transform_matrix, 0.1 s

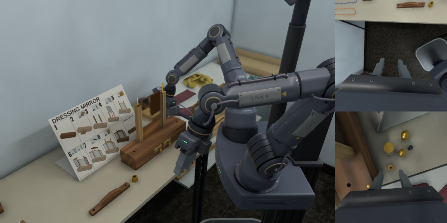R 410 -436 61, 24 17 -96, 58 -82 0, 44. L 347 321 376, 32 13 -94, -58 -76 -30, 38. Base. Camera 398 975 983, -1 -84 -54, -100 1 0
right matrix: 0.781 0.575 0.242 0.410 0.550 -0.818 0.169 -0.436 0.295 0.001 -0.955 0.061; gripper: 0.044
left matrix: 0.751 -0.580 0.316 0.347 -0.640 -0.757 0.131 0.321 0.163 -0.301 -0.939 0.376; gripper: 0.038
base: 0.000 0.000 0.000

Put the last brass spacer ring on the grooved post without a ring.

right matrix: 0.781 0.575 0.242 0.413 0.550 -0.818 0.169 -0.433 0.295 0.001 -0.955 0.049
left matrix: 0.751 -0.580 0.317 0.347 -0.640 -0.757 0.131 0.321 0.164 -0.301 -0.939 0.376
